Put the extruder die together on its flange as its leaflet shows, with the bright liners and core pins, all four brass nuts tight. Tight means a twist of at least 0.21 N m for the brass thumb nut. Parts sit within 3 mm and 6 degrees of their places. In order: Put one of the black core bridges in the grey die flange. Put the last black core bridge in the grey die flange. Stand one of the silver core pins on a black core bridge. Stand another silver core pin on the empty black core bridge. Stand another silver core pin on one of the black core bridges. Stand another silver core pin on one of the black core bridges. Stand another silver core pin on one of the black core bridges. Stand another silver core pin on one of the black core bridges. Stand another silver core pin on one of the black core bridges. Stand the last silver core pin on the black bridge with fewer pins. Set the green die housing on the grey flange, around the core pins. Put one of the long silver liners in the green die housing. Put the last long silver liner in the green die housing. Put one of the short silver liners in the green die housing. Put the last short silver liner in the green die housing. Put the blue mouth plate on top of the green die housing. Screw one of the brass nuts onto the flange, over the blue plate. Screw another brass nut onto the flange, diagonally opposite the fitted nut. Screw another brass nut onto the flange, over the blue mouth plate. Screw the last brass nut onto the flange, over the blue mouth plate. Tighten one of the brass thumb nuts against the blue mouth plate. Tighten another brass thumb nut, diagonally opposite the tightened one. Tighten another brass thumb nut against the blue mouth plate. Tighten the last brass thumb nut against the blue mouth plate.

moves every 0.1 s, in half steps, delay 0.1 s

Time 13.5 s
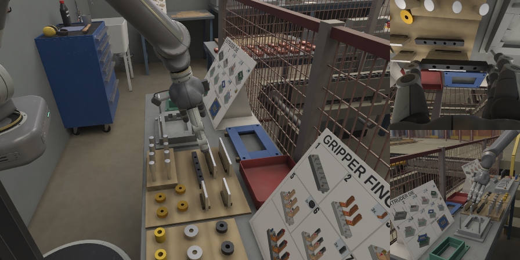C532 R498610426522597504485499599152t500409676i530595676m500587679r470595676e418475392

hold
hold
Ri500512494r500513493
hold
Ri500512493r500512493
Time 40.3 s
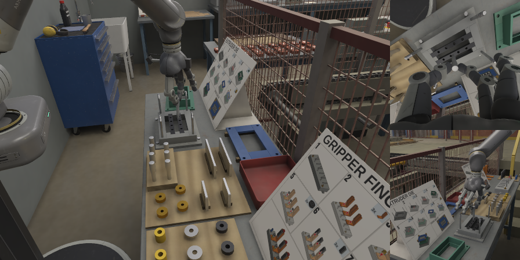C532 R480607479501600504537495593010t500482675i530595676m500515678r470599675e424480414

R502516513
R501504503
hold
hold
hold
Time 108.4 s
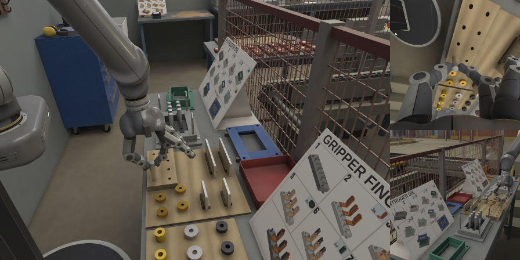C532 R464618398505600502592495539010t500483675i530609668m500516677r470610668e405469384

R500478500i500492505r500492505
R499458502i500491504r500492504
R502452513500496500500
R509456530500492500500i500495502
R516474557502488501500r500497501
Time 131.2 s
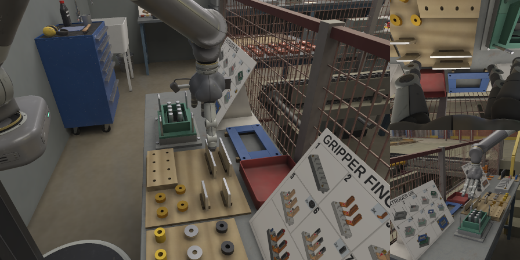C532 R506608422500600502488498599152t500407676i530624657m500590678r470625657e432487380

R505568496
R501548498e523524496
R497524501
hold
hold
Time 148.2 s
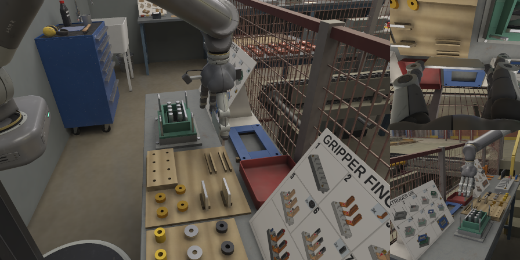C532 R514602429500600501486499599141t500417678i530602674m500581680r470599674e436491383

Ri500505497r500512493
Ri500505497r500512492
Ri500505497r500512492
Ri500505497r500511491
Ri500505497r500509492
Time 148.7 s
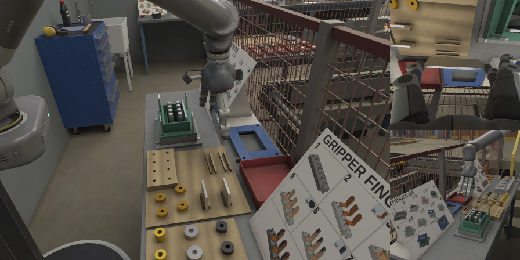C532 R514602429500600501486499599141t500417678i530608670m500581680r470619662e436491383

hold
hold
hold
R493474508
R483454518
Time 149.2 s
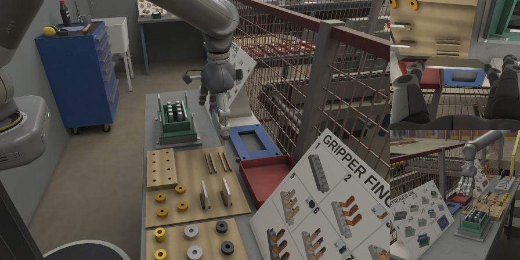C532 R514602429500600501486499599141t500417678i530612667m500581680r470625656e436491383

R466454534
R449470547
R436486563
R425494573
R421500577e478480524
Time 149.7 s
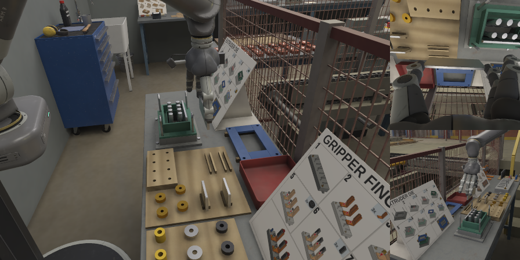C532 R501594441500600501486499599141t500417678i530612667m500581680r470625656e429483388

R420504579
R422506576
R421506577502500501500
R421504577
R423506574
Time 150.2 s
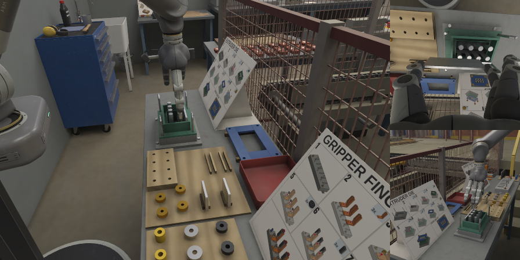C532 R479596463500600501486499599141t500417678i530612667m500581680r470625656e424478396

R439518560
R455530544
R478540522
R493542505
R499526497
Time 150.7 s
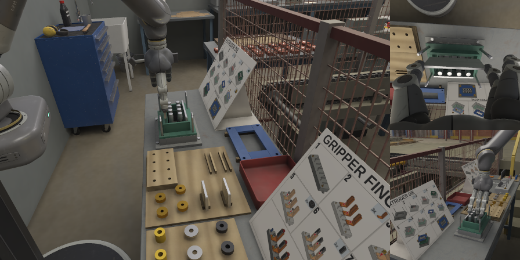C532 R467605476500600501486499599141t500417678i530612667m500581680r470625656e424479405

hold
hold
hold
R500498500
hold
hold
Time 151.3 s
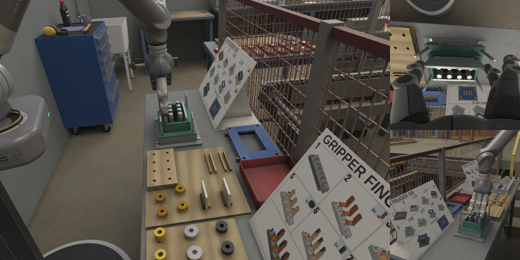C532 R467607475500600501486499599141t500417678i530612667m500581680r470625656e426480405

hold
R502498501
R504498502501498498500
R502498501
R500500500
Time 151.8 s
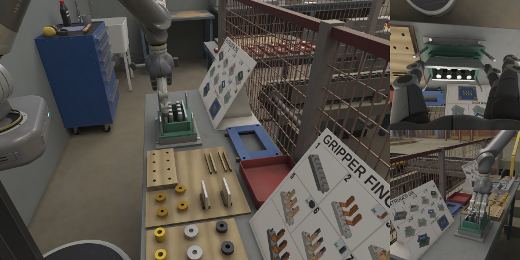C532 R467607476500600502485498599141t500417678i530612667m500581680r470625656e426480405

R500504500
R500506500
R498510499
R496516498e513510501
R497516501
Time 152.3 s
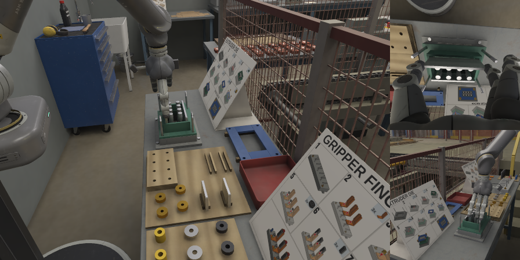C532 R467609476501600502485498599141t500417678i530612667m500581680r470625656e427481406

R500514500
R498512499
R498512499
R498510499
R500510500
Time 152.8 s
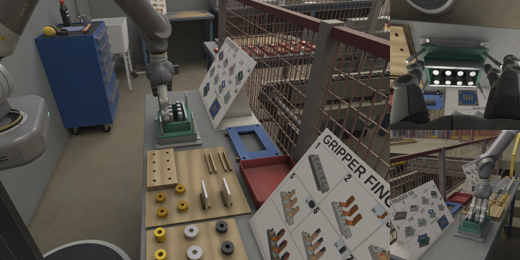C532 R467614476500600502485498599141t500417678i530612667m500581680r470625656e430483406

R500508500
R500504500
Ri500507494
hold
Ri500508493
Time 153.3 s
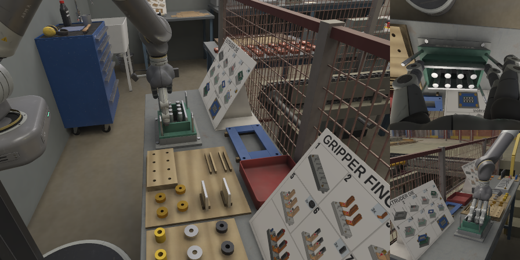C532 R467616476500600502485498599141t500416678i530614666m500580680r470625656e431484407

Ri500510491
R500500500t500516504i500506495m500473504
Rt500505501i500499501m500491502
Rt500499500i500494506m500501500
Rt500498500m500502500
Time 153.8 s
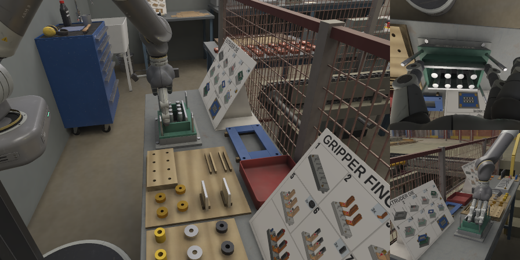C532 R467617476501600501485499599142t500416677i530625657m500581680r470625656e431485407

Rt500497500i500496503m500503500
Ri500499501m500502501
Ri500499500
Rt500498500i500503497m500501500r500500501
Rt500497499i500504496m500502498
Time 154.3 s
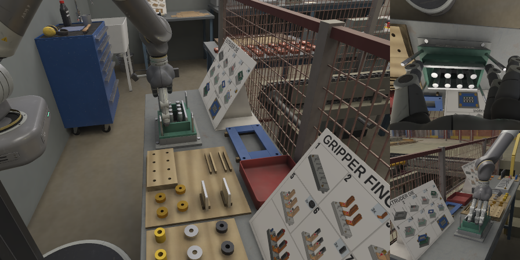C532 R467617476501600502485498599150t500412677i530618662m500585680r470626656e431485407

Ri500505496m500503498r500499501
Ri500504497
Rm500502499
hold
Rm500501500
Rm500501500
R498496499t500504500m500496500
R498474499t500512500m500488500
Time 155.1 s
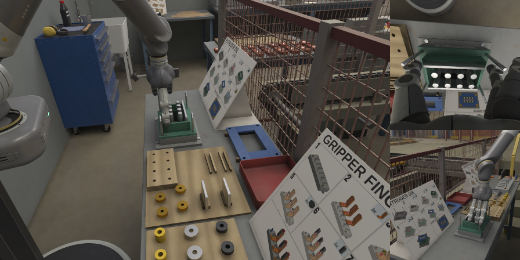C532 R467617476501600502485498599152t500409676i530625657m500589678r470625657e431485407

R502446496m500489500
R505432487t500510499m500490499
R509438471t500507499m500489499
R521468441499500502500t500506500m500489500
R532500413t500506500m500488500
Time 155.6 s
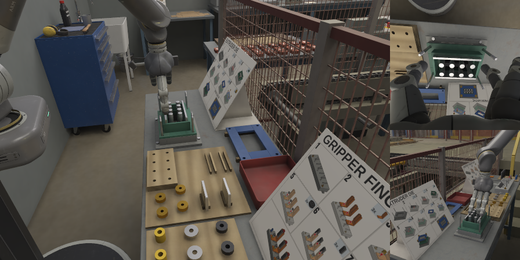C532 R468603472501600502485498599125t500424676i530625657m500572678r470625657e424478402

R537516399t500507500m500487500
R538518398t500508500m500488500e499502447
R535518399t500508499m500489500
R536518397t500509499m500495500
R537518399t500509500m500496500
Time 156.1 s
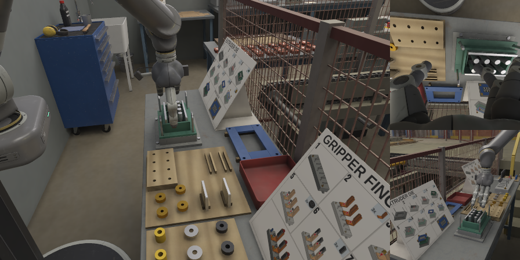C532 R478606446500600502485498599097t500433676i530625657m500554678r470625656e421477389

R537518399500502500500t500509500
R536518397t500510500
R536518397t500502500i500499501m500491499r500498502
R537516399i500500499m500499500r500500501
R537516399t500503500m500497500e506520453
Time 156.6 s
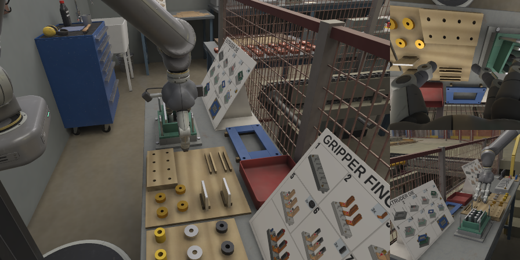C532 R487611418500600503486497599080t500445676i530625657m500548678r470625657e422480377

R535518399i500501499m500504501e508524452
R535518399t500504500i500503497e509524455
R536516401i500503497r500501499
R532518408i500504496m500501500
R524524431i500503497
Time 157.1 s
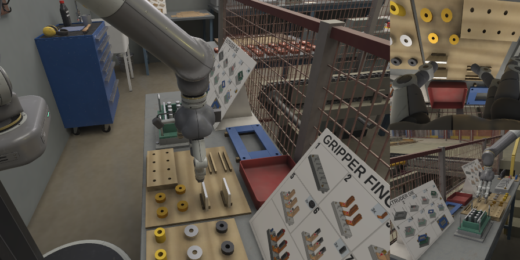C532 R498616390500600503486497599079t500447676i530621660m500549678r470623658e424486364

R515528456
R509518480
Ri500503497
hold
Ri500503497
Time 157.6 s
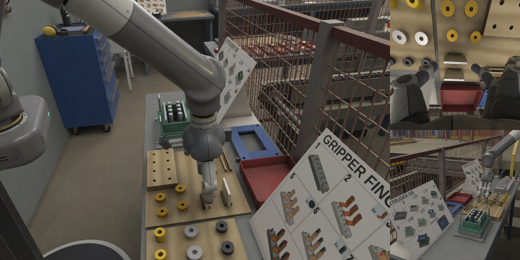C532 R501621379500600502486498599079t500448676i530619662m500550678r470623658e426491359

Ri500503497
Ri500506494
hold
hold
R500516500
R499530502
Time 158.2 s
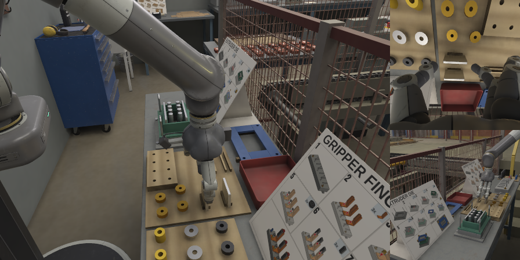C532 R501621379500600502486498599079t500448676i530619662m500550678r470623658e426490359

R499532502
R499522502499502502500
R500510500
R500504500500500500500
hold
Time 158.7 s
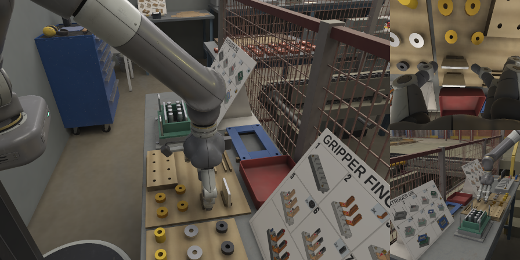C532 R501627379499600502487498599079t500448676i530619662m500550678r470623658e429494359

hold
Rt500504500m500496500
Rt500512500m500488500
Rt500512500m500488500
Rt500503500m500496499r500501499
Rt500507498i500503497m500488497r500499501
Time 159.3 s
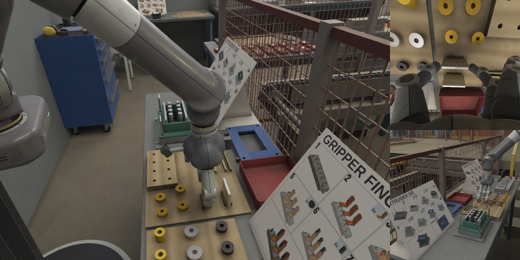C532 R501627379499600502486498599063t500455676i530619662m500542679r470623658e429494359

Rt500514497i500499500m500477494r500495504
Rt500519496i500496503m500471492r500492506
Ri500495503r500492507
Rt500521496i500497502m500470492r500492506
Ri500499501r500492505
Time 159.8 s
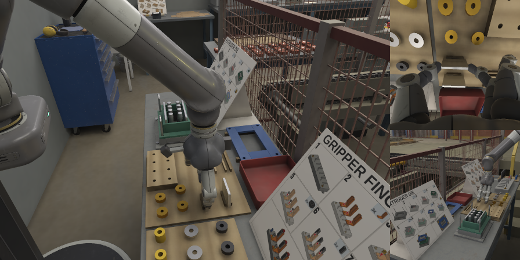C532 R501627379499600502486498599059t500457675i530609670m500539678r470614665e429494359

Ri500501499r500492505
R500494500t500520496r500492505
R500472500i500501499r500492505
R498448504
R494434524500502500500t500519496m500471493
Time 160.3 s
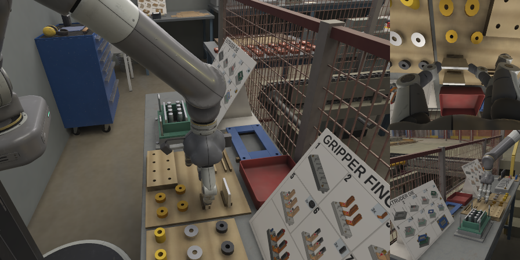C532 R501624379499600502486498599059t500457676i530604673m500540678r470602673e428493359

R487436548500508500500
R483448573500524500500e480468537
R478462589501542503500
R476472597501548503500
R477478599501544503500t500518496m500472492r500499500
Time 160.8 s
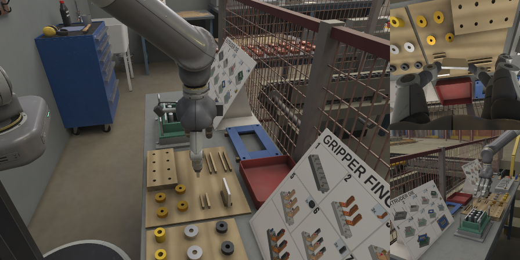C532 R497610397500600502509498600059t500457676i530603673m500540678r470600675e422483368

R474482600501540503500m500472493
R474484600502538501500r500499500
R474484600502538501500r500497501
R474482600501540503500
R474482600502540501500m500473493r500497501
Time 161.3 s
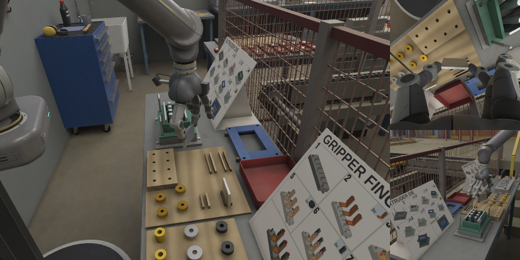C532 R490605425499600502547498588059t500457676i530603673m500540678r470597675e421478383

R474484600504538502500
R474482600504538502500e502498542
R477482599502540501500e502498542
R474484600502540501500
R474484600502540501500
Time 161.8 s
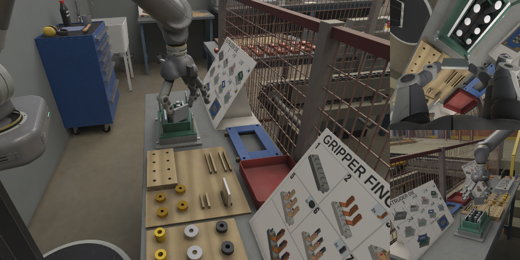C532 R484601452499600504577498564059t500457676i530603673m500540678r470595676e421476397

R474482600502540501500
R476482601503538499500
R474484600503538499500
R474486597503540499500
R479498584503536499500
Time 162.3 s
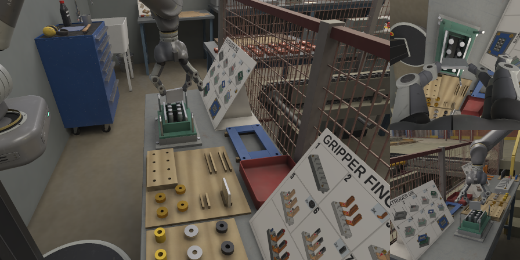C532 R477597480501600505595498531059t500457676i530603673m500540678r470595676e420477411

R483514568502528501500
R489530540502514501500e519520524
R497536519503504499500e519518511
R499524502
hold
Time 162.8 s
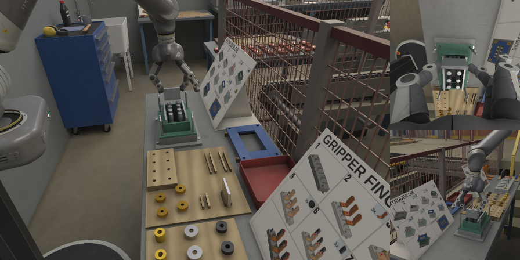C532 R474603493501600506599498514059t500457676i530603673m500540678r470595676e423482421

hold
hold
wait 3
R502500501
R502502501
R502502501
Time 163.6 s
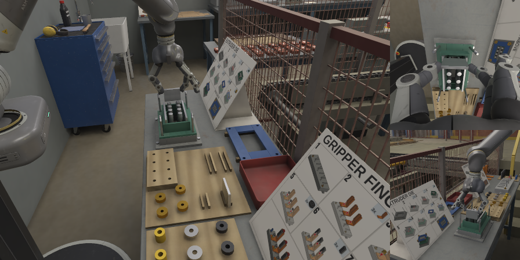C532 R474603493501600506599498514059t500457676i530603673m500540678r470595676e424482421

R500502500
R500504500
R498508499
R500514500
R500518500
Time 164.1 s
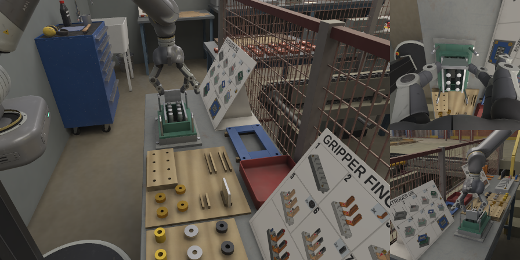C532 R474605493501600506599498514059t500457676i530603673m500540678r470595676e425482421

R500520500
R500520500
R500520500
R502516501
R499512502
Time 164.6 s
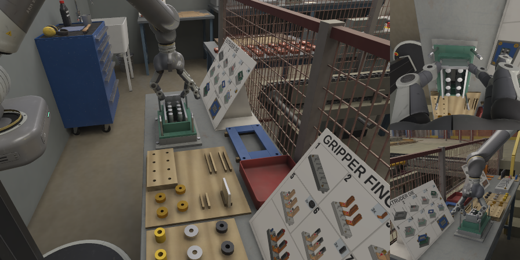C532 R474611493501600506599498514059t500457676i530603673m500540678r470595676e427485423

R499508502500500500500
R500506500
hold
hold
Rt500514497i500504498m500479495
Rt500505499i500501499m500493499
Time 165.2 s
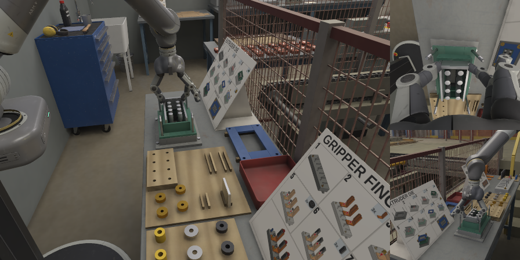C532 R474613494501600506599498514059t500457676i530603673m500540678r470595676e428486424

Rt500499500i500499500m500501500
Rt500498500i500499501m500502500
Rt500497500m500503500
Rt500496500m500504500
Rt500494500i500510494m500506500r500514493
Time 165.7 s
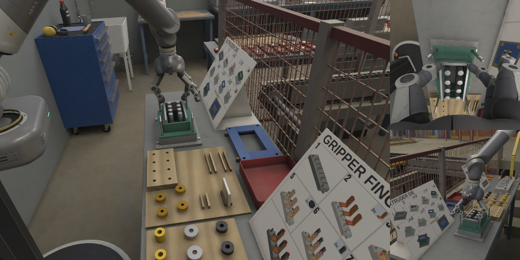C532 R474613494501600506599498514064t500455676i530604673m500542678r470595676e428486424

Ri500511493r500520489
Ri500511492r500522486
Ri500512491r500515489
Ri500510492r500510492
Ri500507494r500506495
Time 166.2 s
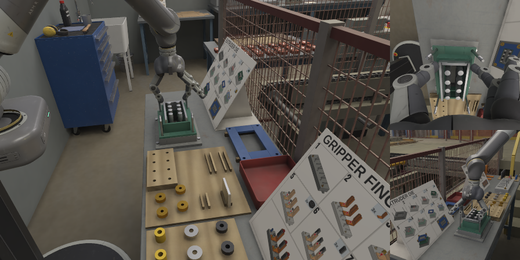C532 R474613494501600506599498514074t500450675i530617664m500548678r470618663e428486424

Ri500504496r500504497
Ri500502498
Rr500501499
hold
hold
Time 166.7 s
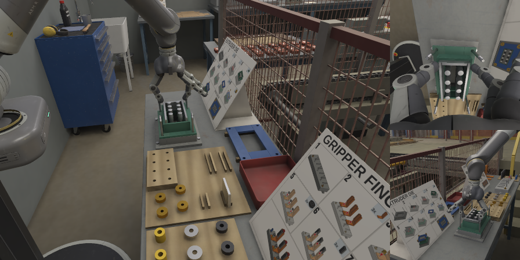C532 R474613494501600506599498514075t500450675i530624657m500548678r470625657e428486424

R501478494t500498500m500502500r500503497
R504458484500498500500
R515460460500486500500
R525478434497472501500
R534498414497464501500
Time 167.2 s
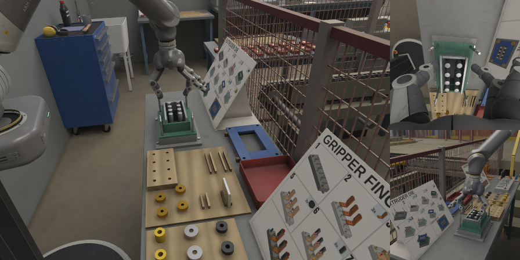C532 R475607490501600506598497519077t500449675i530625657m500549678r470622659e425483419

R537508404498460499500
R539510400498460499500e516502438
R539512400497460501500
R538514398497462501500
R536512401498462499500
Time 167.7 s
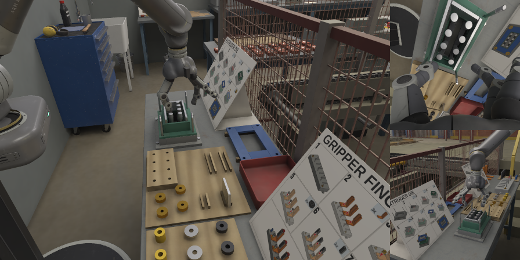C532 R485608464500600505585498553078t500448675i530625657m500550678r470622659e428482404

R536510401498460499500
R539512400498460499500
R539512400498460499500
R537512399498462499500
R537512399498462499500
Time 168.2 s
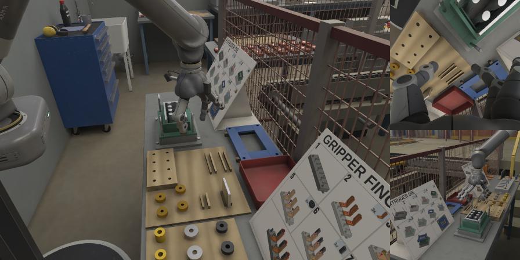C532 R496611436499600504558497581078t500448675i530625657m500550678r470622659e430484389

R539512400498460499500e510520444
R538512402498460499500e509522443
R538512402499462497500e507524447
R537512399499462497500e506526448
R537512399498460499500e507528449
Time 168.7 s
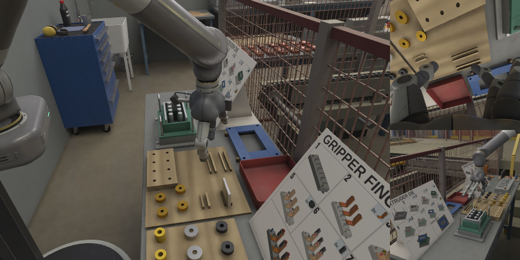C532 R506615409499600503524497597078t500448675i530625657m500550678r470622659e432489373

R538512402498460499500e506528451
R534514409499464497500e506530455
R526520432499474497500e508528465
R517524457498484499500
R509516480498492499500
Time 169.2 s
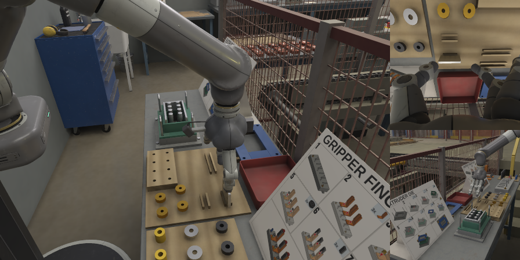C532 R515619384499600503490497599078t500448675i530625657m500550678r470622659e434498360

hold
hold
R499500502
hold
hold
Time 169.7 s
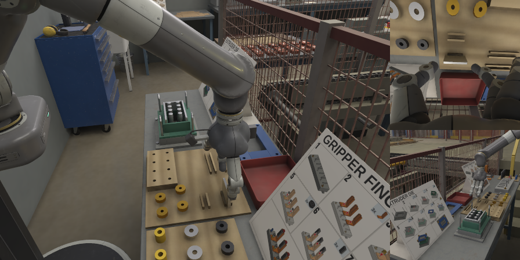C532 R516621381500600502486498599078t500448675i530625657m500550678r470622659e435499359

hold
R499514502
R501530503
R501532503
R500526500
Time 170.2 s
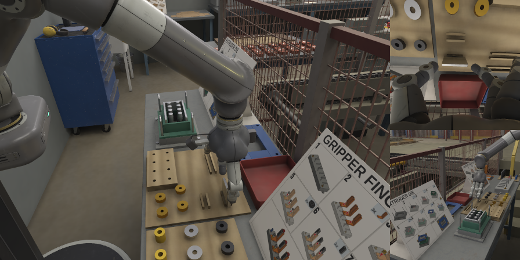C532 R516625382499600502486498599078t500448675i530625657m500550678r470622659e436501359

hold
hold
R500500500
hold
Rt500504500m500496500r500502498
Rt500512500m500488500
